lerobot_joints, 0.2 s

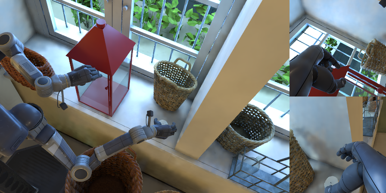R joints 92 55 -47 75 48 -54 55, 450 -706 257, 75 13 -65, 17 -99 0, 80, tips 15 -1 124, 21 94 125, 4 94 125, -12 95 122, -27 93 108. L joints -32 107 -91 78 -157 73 -121, 402 -338 467, 76 -22 -62, -32 69 -65, 14, tips 15 -27 125, 15 -67 126, 6 -44 75, -10 -40 66, -21 -39 59. Torso joints 526. Camera -173 -733 1376, 54 14 -83, 41 -91 11
{"right_j1.pos": 92.4, "right_j2.pos": 55.0, "right_j3.pos": -47.0, "right_j4.pos": 74.9, "right_j5.pos": 48.2, "right_j6.pos": -54.3, "right_j7.pos": 54.8, "right_grip.pos": 83, "right_thumb_x.pos": 15.0, "right_thumb_y.pos": -0.9, "right_thumb_z.pos": 124.5, "right_index_x.pos": 21.1, "right_index_y.pos": 94.4, "right_index_z.pos": 125.5, "right_middle_x.pos": 4.0, "right_middle_y.pos": 94.0, "right_middle_z.pos": 125.3, "right_ring_x.pos": -12.4, "right_ring_y.pos": 94.8, "right_ring_z.pos": 121.6, "right_little_x.pos": -26.7, "right_little_y.pos": 93.2, "right_little_z.pos": 107.6, "left_j1.pos": -31.8, "left_j2.pos": 106.8, "left_j3.pos": -91.0, "left_j4.pos": 77.7, "left_j5.pos": -156.5, "left_j6.pos": 73.4, "left_j7.pos": -121.4, "left_grip.pos": 14, "left_thumb_x.pos": 14.7, "left_thumb_y.pos": -26.5, "left_thumb_z.pos": 124.6, "left_index_x.pos": 15.2, "left_index_y.pos": -66.7, "left_index_z.pos": 125.5, "left_middle_x.pos": 6.1, "left_middle_y.pos": -43.6, "left_middle_z.pos": 74.5, "left_ring_x.pos": -10.1, "left_ring_y.pos": -40.3, "left_ring_z.pos": 65.9, "left_little_x.pos": -21.5, "left_little_y.pos": -39.1, "left_little_z.pos": 59.5, "t1.pos": 525.9}

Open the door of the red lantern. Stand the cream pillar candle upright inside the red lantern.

{"right_j1.pos": 92.3, "right_j2.pos": 55.5, "right_j3.pos": -46.9, "right_j4.pos": 74.8, "right_j5.pos": 48.4, "right_j6.pos": -54.6, "right_j7.pos": 55.0, "right_grip.pos": 83, "right_thumb_x.pos": 15.1, "right_thumb_y.pos": -1.2, "right_thumb_z.pos": 124.8, "right_index_x.pos": 21.0, "right_index_y.pos": 94.7, "right_index_z.pos": 126.0, "right_middle_x.pos": 4.0, "right_middle_y.pos": 94.1, "right_middle_z.pos": 125.3, "right_ring_x.pos": -12.5, "right_ring_y.pos": 94.6, "right_ring_z.pos": 121.7, "right_little_x.pos": -27.2, "right_little_y.pos": 96.1, "right_little_z.pos": 106.3, "left_j1.pos": -31.8, "left_j2.pos": 107.2, "left_j3.pos": -90.7, "left_j4.pos": 77.4, "left_j5.pos": -156.1, "left_j6.pos": 73.3, "left_j7.pos": -121.9, "left_grip.pos": 14, "left_thumb_x.pos": 14.7, "left_thumb_y.pos": -26.4, "left_thumb_z.pos": 124.7, "left_index_x.pos": 15.0, "left_index_y.pos": -67.2, "left_index_z.pos": 125.6, "left_middle_x.pos": 6.1, "left_middle_y.pos": -43.5, "left_middle_z.pos": 74.5, "left_ring_x.pos": -10.1, "left_ring_y.pos": -40.3, "left_ring_z.pos": 66.0, "left_little_x.pos": -21.1, "left_little_y.pos": -39.4, "left_little_z.pos": 59.7, "t1.pos": 499.8}
